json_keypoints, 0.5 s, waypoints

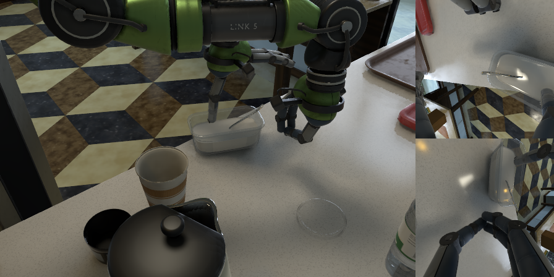R 608 -38 97, -30 41 -86, -41 76 51, 0, tips 0 -5 145, 12 3 146, -12 3 146. L 532 60 110, 42 25 -87, -75 -44 -49, 126, tips 0 100 129, 12 -100 130, -12 -103 129. Camera 544 -625 534, -12 77 -63, 99 14 -2
{"right": {"points": [643.8, -87.7, 200.7, 612.4, -45.7, 92.3, 604.2, -30.5, 102.5], "thumb": [0.0, -5.3, 144.7], "index": [11.5, 3.3, 146.1], "middle": [-11.5, 3.3, 146.5]}, "left": {"points": [481.3, 29.8, 214.2, 476.9, 27.9, 73.8, 587.1, 91.6, 145.5], "thumb": [0.0, 99.8, 129.1], "index": [11.5, -99.8, 130.2], "middle": [-11.5, -102.6, 128.5]}}

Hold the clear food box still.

{"right": {"points": [643.7, -87.8, 200.8, 612.2, -45.8, 92.4, 604.0, -30.6, 102.5], "thumb": [0.0, -3.9, 144.2], "index": [11.5, 2.3, 145.2], "middle": [-11.5, 2.1, 146.0]}, "left": {"points": [471.4, 52.6, 214.6, 450.1, 22.6, 79.0, 530.3, 137.7, 119.7], "thumb": [0.0, 102.7, 126.3], "index": [11.5, -102.1, 128.2], "middle": [-11.5, -102.0, 128.8]}}
